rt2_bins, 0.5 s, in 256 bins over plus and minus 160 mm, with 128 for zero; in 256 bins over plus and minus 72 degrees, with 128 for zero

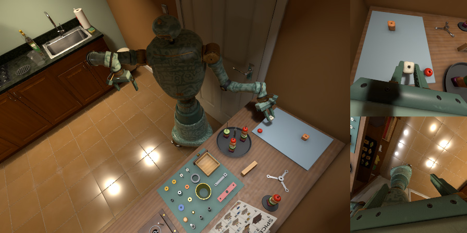R 365 -240 1280, 0 0 -100, 0 -100 0, 110. L 324 621 954, 56 41 -72, 59 -81 0, 26. Base. Camera 1042 301 1980, -55 -24 -80, -16 97 -19

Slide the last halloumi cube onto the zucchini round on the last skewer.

0 128 128 128 128 128 128 0 157 65 168 127 128 94 200 128 128 128
